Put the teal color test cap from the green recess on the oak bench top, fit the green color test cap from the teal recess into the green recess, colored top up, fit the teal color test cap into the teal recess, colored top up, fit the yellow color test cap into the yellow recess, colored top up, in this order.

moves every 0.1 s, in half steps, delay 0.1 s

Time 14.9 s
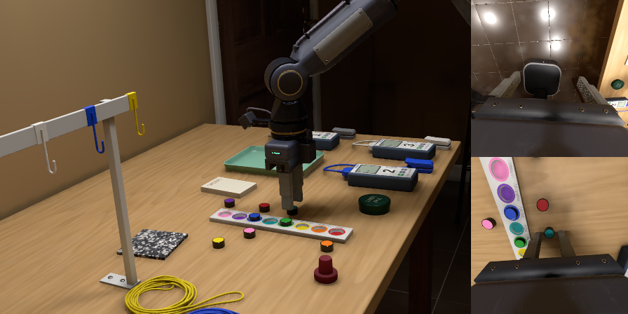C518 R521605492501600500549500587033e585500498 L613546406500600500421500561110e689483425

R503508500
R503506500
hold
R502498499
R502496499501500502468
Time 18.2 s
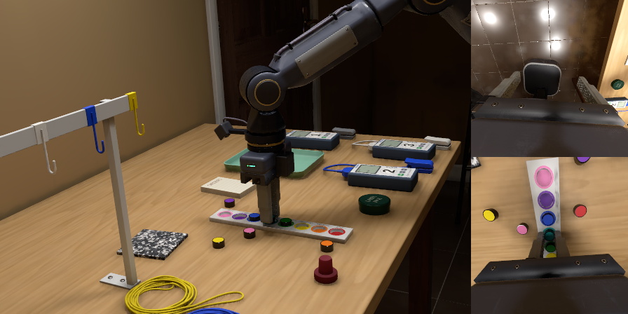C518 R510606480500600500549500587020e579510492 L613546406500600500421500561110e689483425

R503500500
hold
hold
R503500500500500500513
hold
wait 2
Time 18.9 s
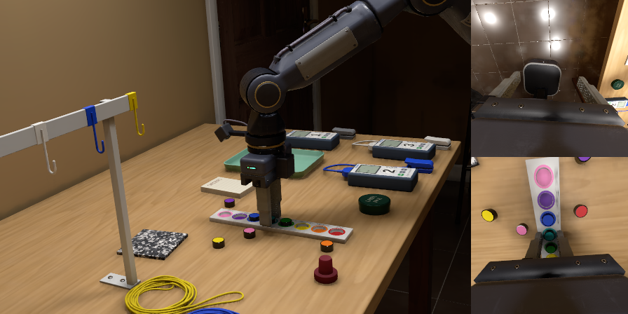C518 R510606480500600500549500587033e579510491 L613546406500600500421500561110e689483425

R501490502
R503478500
R494468495502500503500
R480468485503500508500
R459476470505500511500
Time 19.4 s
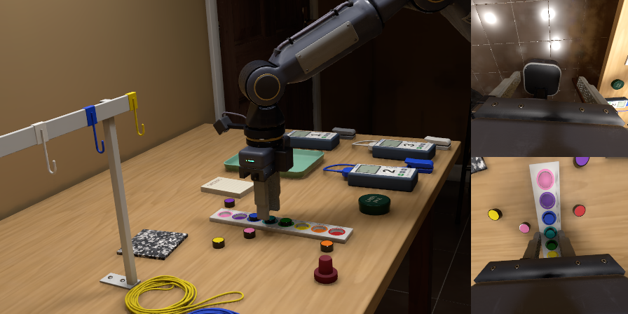C518 R509602479498600501549500587033e579509491 L613546406500600500421500561110e689483425

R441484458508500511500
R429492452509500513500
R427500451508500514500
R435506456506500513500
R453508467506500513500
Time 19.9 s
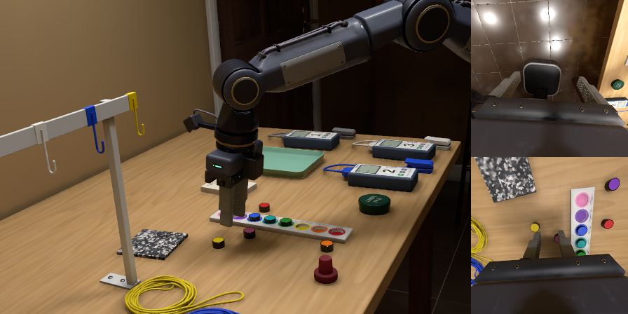C518 R492600468488599507549499587033e575523484 L613546406500600500421500561110e689483425

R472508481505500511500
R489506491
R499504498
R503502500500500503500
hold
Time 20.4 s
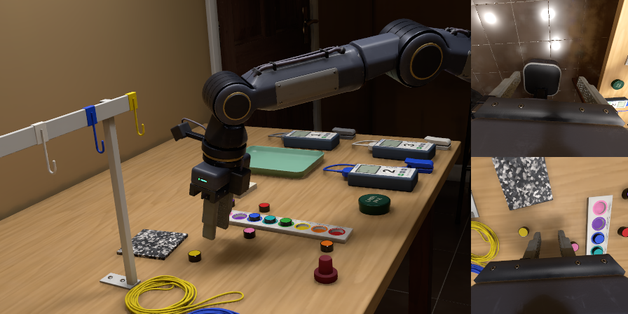C518 R486603464483598510550499587033e571536481 L613546406500600500421500561110e690482425

hold
hold
R499496496502488503500
R492494489504476509500
R485492479504468512500
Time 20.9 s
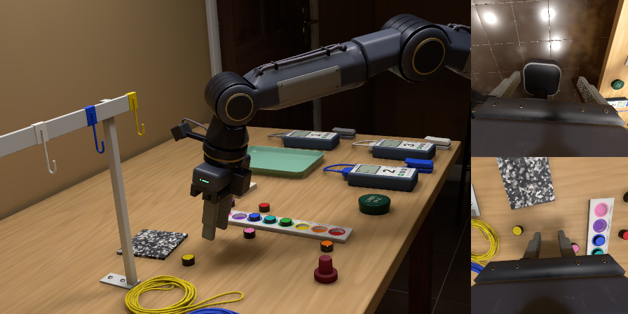C518 R486602464480597510545500590033e572534481 L613546406500600500421500561110e689483425

R479492473505466514500
R475494468505464514500
R474496467503464515500
R474498467503464515500
R475500468502468513500
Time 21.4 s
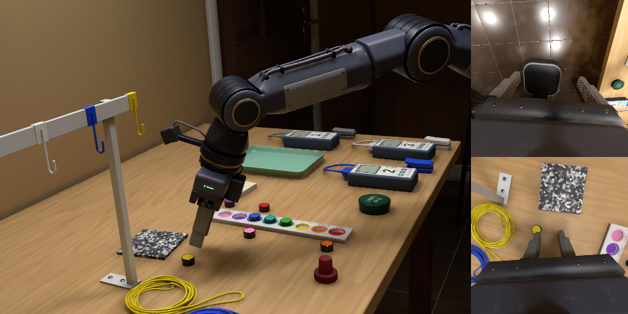C518 R479602456465594505515500599033e573534479 L613546406500600500421500561110e689483425

R479500473501474512500
R485500482500480510500
R495498489499488506500
hold
R503496500
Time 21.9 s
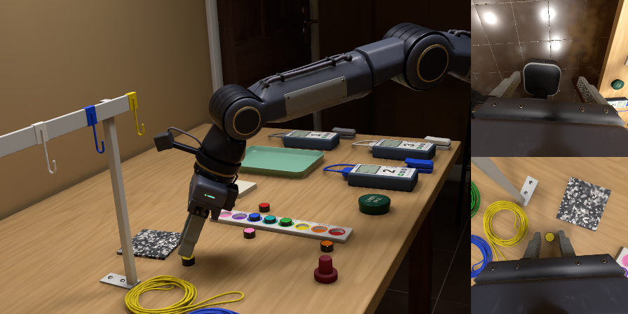C518 R474602450458591499496500600033e572537478 L613546406500600500421500561110e689482425

hold
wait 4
R504496502
hold
hold
R506498501
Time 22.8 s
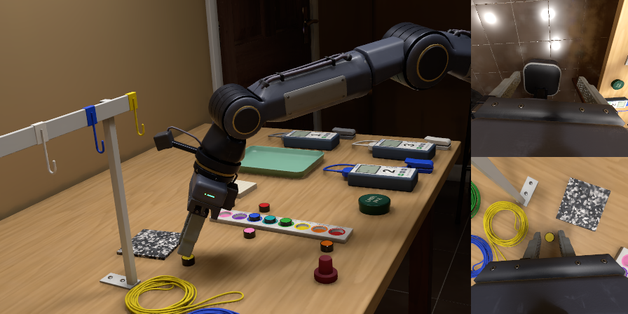C518 R474602451458591498496500600033e572537478 L613546406500600500421500561110e689482425

hold
R504502499
R504510499
R503516500
R504514502
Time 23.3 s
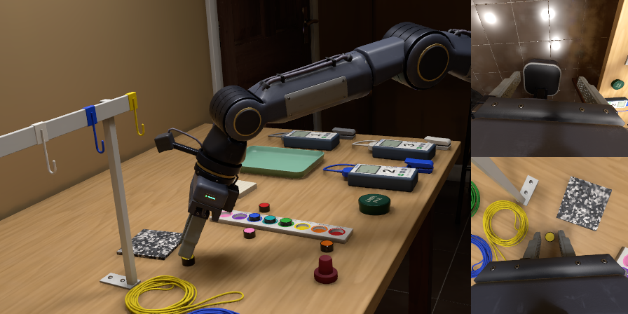C518 R475603450458591498496500600033e572537478 L613546406500600500421500561110e689482425

R503510500
R503506500
hold
R504500502
R506498501500500500468
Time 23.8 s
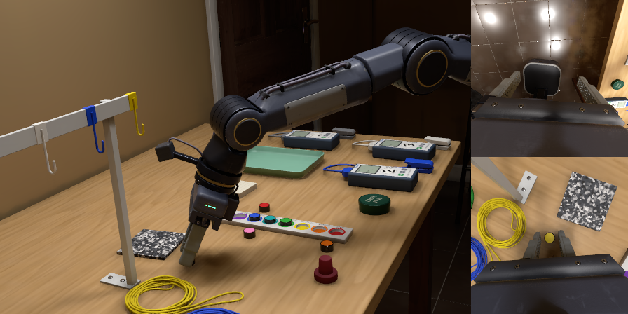C518 R474606451458591498496500600033e572539478 L613546406500600500421500561110e689482425

hold
hold
hold
hold
hold
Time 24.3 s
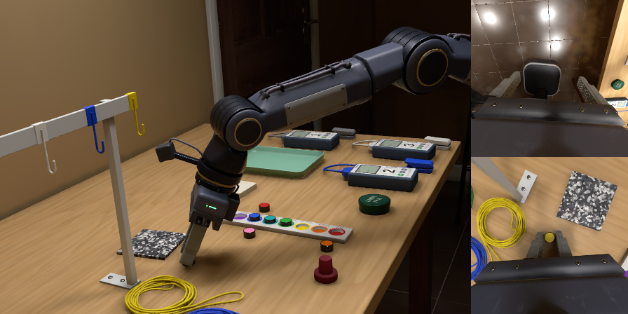C518 R475607451458591499496500600021e572539478 L613546406500600500421500561110e689482425

hold
hold
R503486500
R507474503
R521464509498504501500
R540460518500506500500
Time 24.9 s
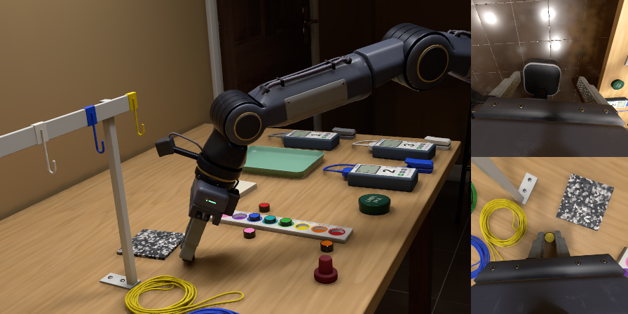C518 R475604451458591499496500600020e572537478 L613546406500600500421500561110e689482425

R563466527501508502500
R577478534500508500500
R588486538500510500500
R594490544502510499500
R600496545502510499500
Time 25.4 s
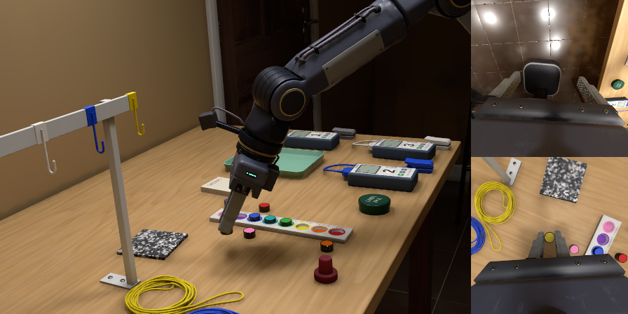C518 R493597459457590501504501600020e583510479 L613546406500600500421500561110e689483425

R601502546500510497500
R597508544500510497500
R593512542502508499500
R577512534502508499500
R557510526500510500500
